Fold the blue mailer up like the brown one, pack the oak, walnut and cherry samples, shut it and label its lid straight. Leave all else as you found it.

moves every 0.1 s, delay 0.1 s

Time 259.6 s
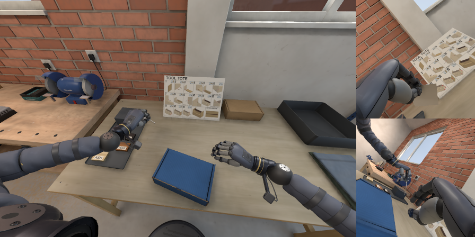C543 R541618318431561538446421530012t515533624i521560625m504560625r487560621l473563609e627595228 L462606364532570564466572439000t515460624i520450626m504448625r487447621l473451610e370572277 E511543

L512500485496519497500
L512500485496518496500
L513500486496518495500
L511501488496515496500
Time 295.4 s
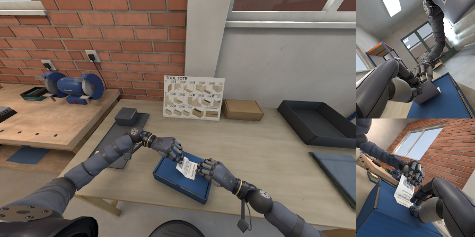C543 R523631306435561546450421535006t515539623i521560625m504560625r487560621l473563609e617608218 L502618313565571472434571526000t515460625i520450626m504450626r487453622l473451609e399612284 E511543

Rt500490502 L513491496502500505500
Rt500489502 L508492497501500503500
Rt500488502 L503492499
Rt500487503 L500493501
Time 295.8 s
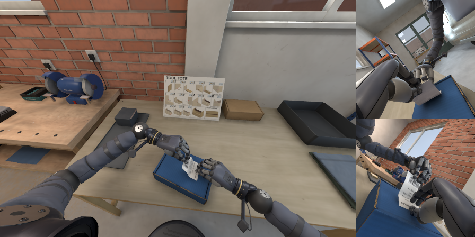C543 R523631306435561546450421535007t515539623i521560625m504560625r487560621l473563609e618608218 L507614311560576474430565528000t515460625i520450626m504450626r487453622l473451609e400610288 E511543

Rt500486503 L500494500
Rt500485503 L500496500
Rt500485503
Rt500484503
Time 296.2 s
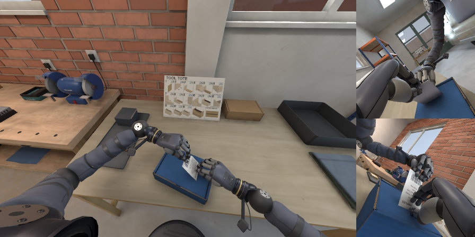C543 R523631306435561546450421535008t515538623i521560625m504560625r487560621l473563609e618608218 L507612311560575474430566528000t515460625i520450626m504450626r487453622l473451609e400609289 E511543

Rt500483504
R500503500t500482504 L500501501
R502499499t500482504 L499501503500504498500
R503495499t500482503 L498502505499508497500
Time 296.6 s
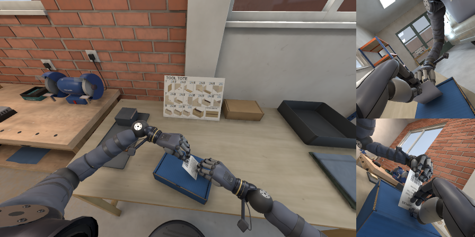C543 R524630306435561546450421535011t515535624i521560625m504560625r487560621l473563609e618607218 L506612312560575472431566529000t515460625i520450626m504450626r487453622l473451609e401610289 E511543

R504492499t500483502 L498503507498509496500
R503490498 L496505507497508495500
R503488498t499491501 L492509506497505492500
R502488498t499498500 L489512506496501490500
